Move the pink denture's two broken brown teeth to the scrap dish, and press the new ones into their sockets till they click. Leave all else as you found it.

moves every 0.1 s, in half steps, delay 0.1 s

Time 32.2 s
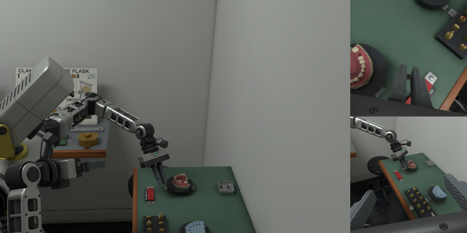C526 R447651478547539579586462467110e428688392 L501725561538578450421500439008e419672626

L534490513500464500500
L534490513500464500500
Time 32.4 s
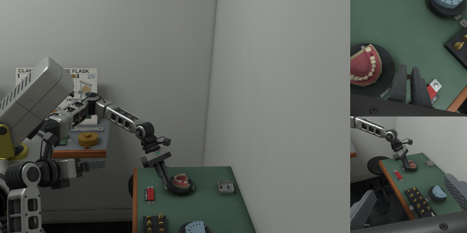C526 R447651478547539579586462467110e428688392 L505724563545578456429500429008e420672626

Re500498500 L535490515500464500500e517490493
L535492517500464500500
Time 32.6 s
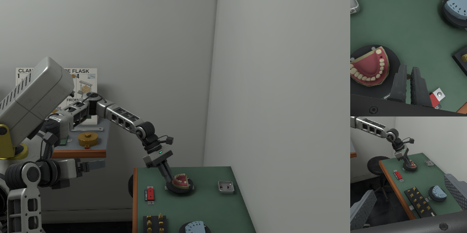C526 R447651478547539579586462467110e428688392 L508723564550578462439500420008e421672626

L535492517500464500500
L533496514500464500500
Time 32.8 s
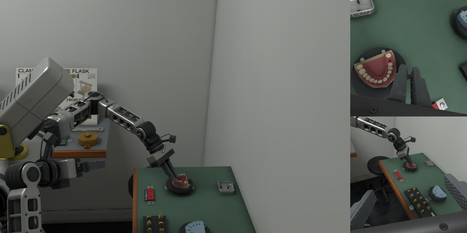C526 R447651478547539579586462467110e428688392 L513722566555578471454500411008e425670624

L535498515500464500500
L533504514500464500500
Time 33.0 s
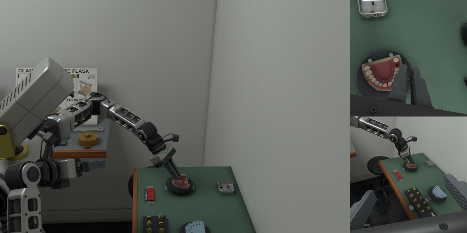C526 R447651478547539579586462467110e428688392 L516722567558578477463500407008e426670624

L531512514500464500500
L524516511500470500500
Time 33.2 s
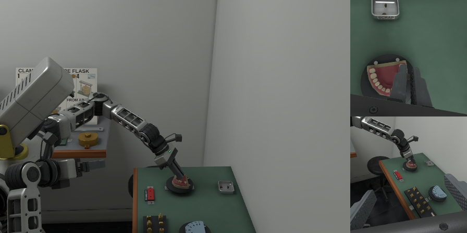C526 R447651478547539579586462467110e428688392 L519722569561578485475500403008e429670622

L513518506500482500500
L503516503500492500500
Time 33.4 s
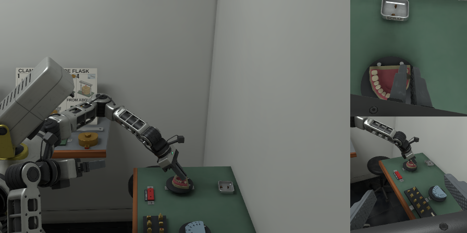C526 R447651478547539579586462467110e428688392 L522724570562578491485500401008e432671621

hold
hold
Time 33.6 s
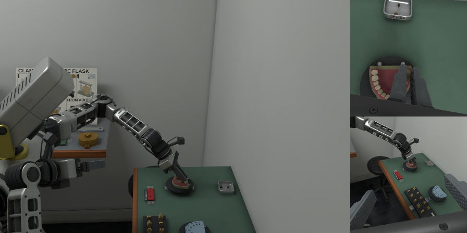C526 R447651478547539579586462467110e428688392 L522726570562578492487500401008e433671620

hold
L500502500
L502506501500498500500
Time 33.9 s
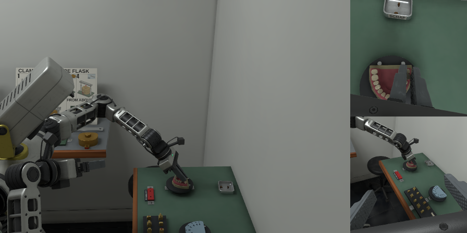C526 R447651478547539579586462467110e428688392 L522726570562578492487500401008e433671620

L500508500
L500506500
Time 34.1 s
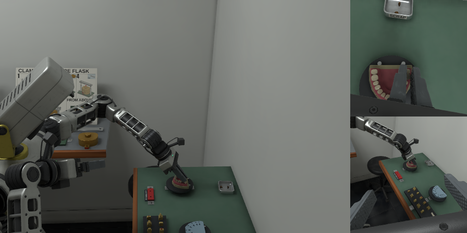C526 R447651478547539579586462467110e428688392 L522726570562578493488500401008e433671620

L500506500
L500506500
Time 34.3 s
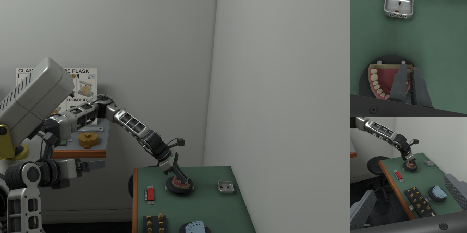C526 R447651478547539579586462467110e428688392 L522727570562578493488500401008e433672620

L500506500
L500508500
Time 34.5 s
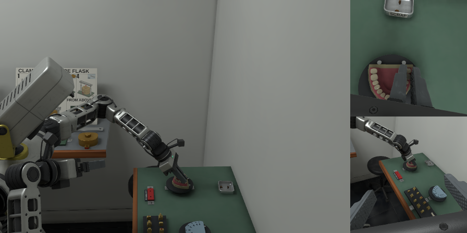C526 R447651478547539579586462467110e428688392 L522728570562578493488500401008e433672620

L500508500
L500508500
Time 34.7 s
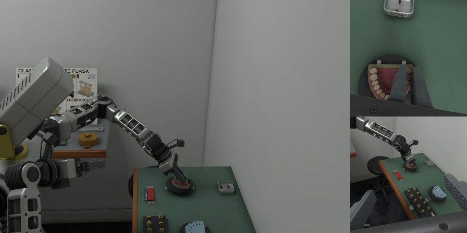C526 R447651478547539579586462467110e428688392 L522728570562578493488500401008e433672620

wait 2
L500504500
L500500500499500502510
L500500500499500502509
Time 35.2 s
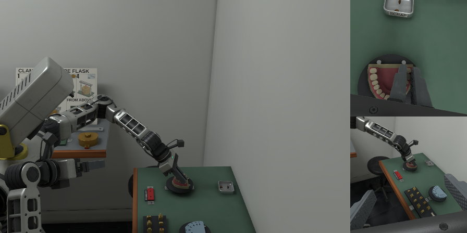C526 R447651478547539579586462467110e428688392 L522728570562578493488500401008e433672620

hold
hold
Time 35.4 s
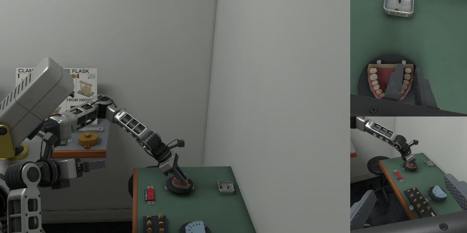C526 R447651478547539579586462467110e428688392 L522728570562578492488500401017e433672620

L500498500
L500488500
L500476500
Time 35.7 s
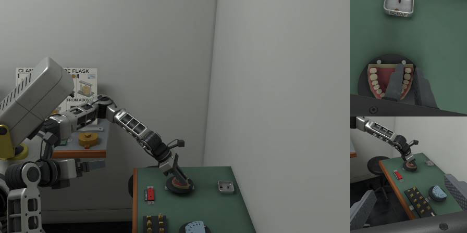C526 R447651478547539579586462467110e428688392 L522728570562578492488500401017e433672620

L498466499
L494458500
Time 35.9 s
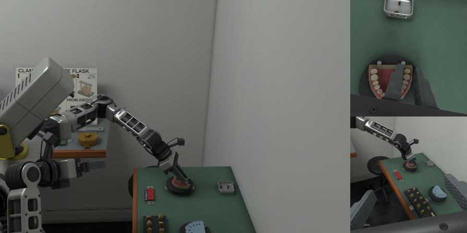C526 R447651478547539579586462467110e428688392 L522726570562578492488500401017e433672620

L479444500
L465434500
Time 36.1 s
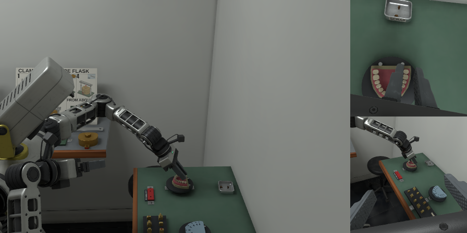C526 R447651478547539579586462467110e428688392 L521721570562578492488500401017e432671621

L454432499
L450440499
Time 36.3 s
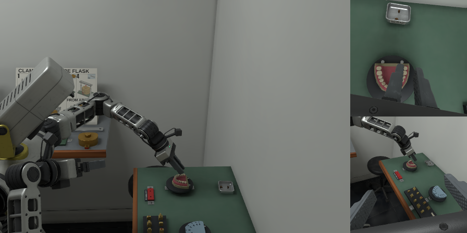C526 R447651478547539579586462467110e428688392 L518714570562578492488500401017e429669622

L459456498
L473472498
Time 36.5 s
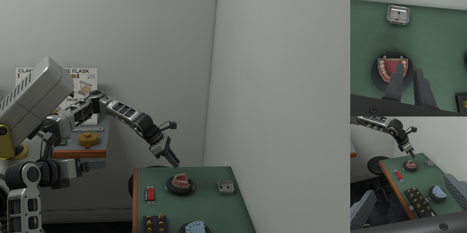C526 R447651478547539579586462467110e428688392 L511706570562578492488500401017e425668624

L487486500
hold
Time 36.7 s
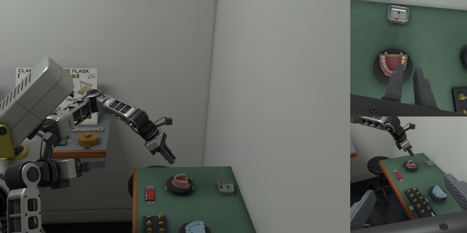C526 R447651478547539579586462467110e428688392 L509704570562578492488500401017e424668625

hold
hold
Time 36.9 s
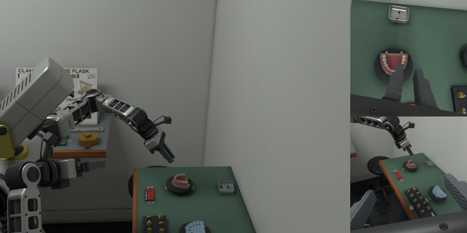C526 R447651478547539579586462467110e428688392 L508703570562578492488500401017e424668625

hold
hold
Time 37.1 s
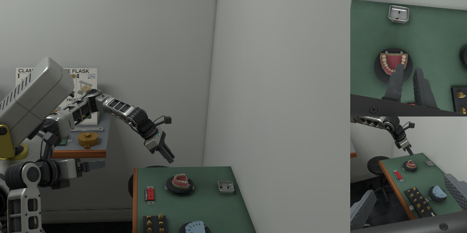C526 R447651478547539579586462467110e428688392 L509703570562578492488500401017e424668625

hold
hold
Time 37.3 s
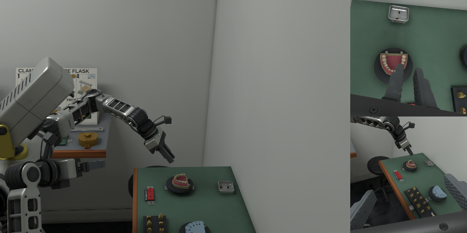C526 R447651478547539579586462467110e428688392 L509703570562578492488500401017e424668625

hold
hold
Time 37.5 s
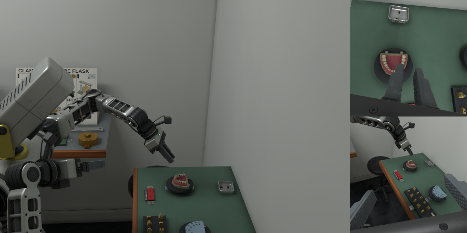C526 R447651478547539579586462467110e428688392 L509703570562578492488500401017e424668625

done
